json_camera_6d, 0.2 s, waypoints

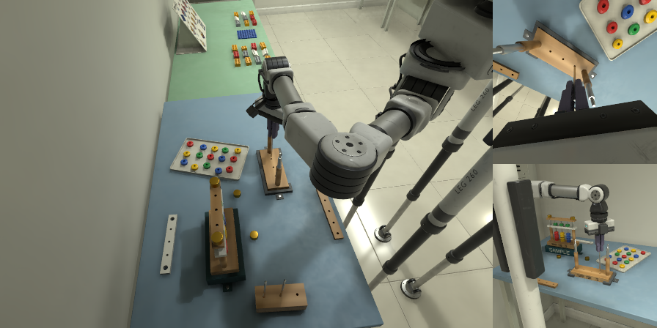R 86 -99 859, 4 66 75, -79 -44 43, 4. Base. Camera 1521, -4 -67 -75
{"arm": {"position": [0.086, -0.099, 0.859], "rotation": [-0.611, 0.614, -0.500, -0.791, -0.440, 0.425], "gripper": 0.004}, "base": [0.000, 0.000, 0.000]}

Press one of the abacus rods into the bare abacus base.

{"arm": {"position": [0.086, -0.095, 0.864], "rotation": [-0.611, 0.613, -0.501, -0.791, -0.441, 0.425], "gripper": 0.000}, "base": [0.000, 0.000, 0.000]}
